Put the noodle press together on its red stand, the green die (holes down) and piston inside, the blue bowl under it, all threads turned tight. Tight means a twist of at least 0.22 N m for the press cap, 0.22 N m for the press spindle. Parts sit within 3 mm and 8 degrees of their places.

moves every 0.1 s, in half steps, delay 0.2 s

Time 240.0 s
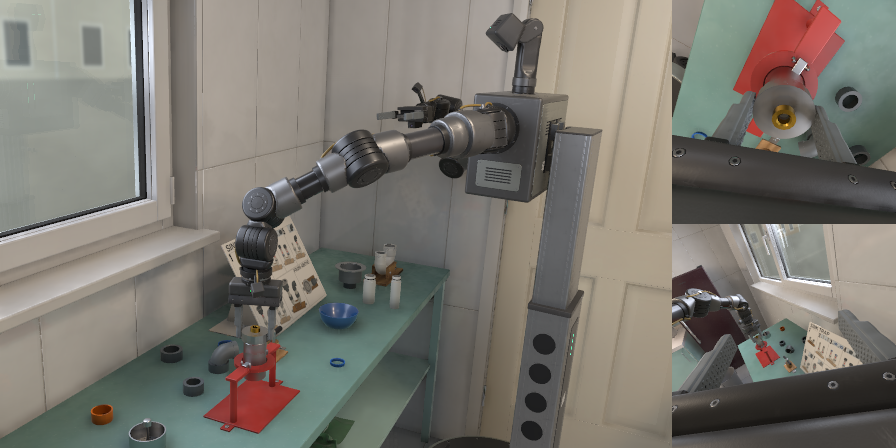C514 R543536753423507436437509577110e612579830 L460646579500600500404500528059e513546596

L500500500500620500500
L500500500500620500500e500502500
L500500500500618500500
L500500500500620500500e502502500
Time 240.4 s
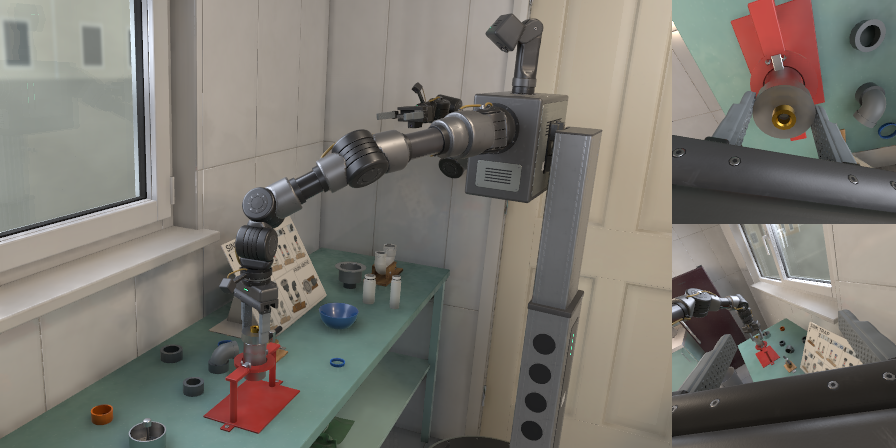C514 R543536753423507436437509577110e612579830 L460646579500600500455500589059e513546596

L500500500500618500500
L500500500500618500500e500504500
L500500500500620500500
L500500500502620500500e504504501
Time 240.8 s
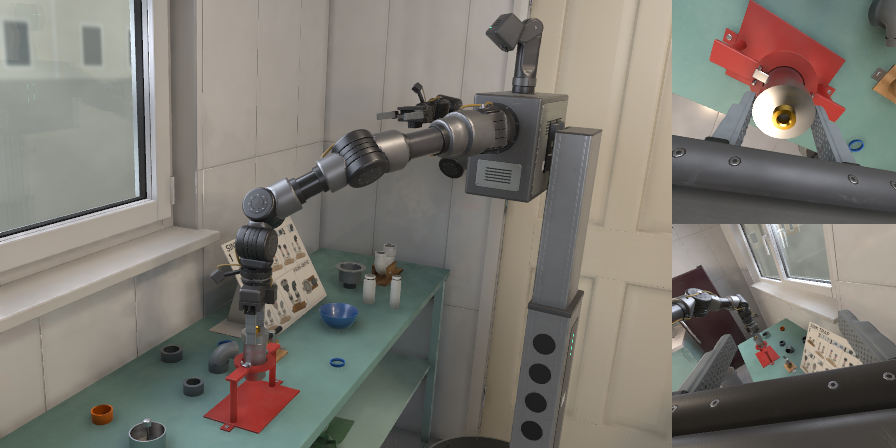C514 R543536753423507436437509577110e612579830 L460647579500600500534500594059e513546596

L500500500502620500500
L500500500500620500500e502500500
L500500502500620500500
L500500500500616500500
